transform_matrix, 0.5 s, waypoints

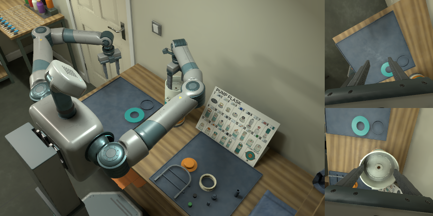R 705 5 312, 0 0 -100, 100 0 0, 104. L 538 386 258, 0 0 -100, 95 -31 0, 64. Base. Camera -221 -744 1393, 50 46 -73, 69 -72 1
right matrix: 0.001 1.000 0.002 0.705 1.000 -0.001 0.000 0.005 0.000 0.002 -1.000 0.312; gripper: 0.104
left matrix: 0.307 0.952 0.001 0.538 0.952 -0.307 0.000 0.386 0.000 0.001 -1.000 0.258; gripper: 0.064
base: 0.000 0.000 0.000

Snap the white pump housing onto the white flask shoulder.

right matrix: 0.001 1.000 -0.002 0.706 1.000 -0.001 -0.001 0.005 -0.001 -0.002 -1.000 0.314; gripper: 0.092
left matrix: 0.307 0.952 0.000 0.540 0.952 -0.307 0.001 0.387 0.001 0.000 -1.000 0.257
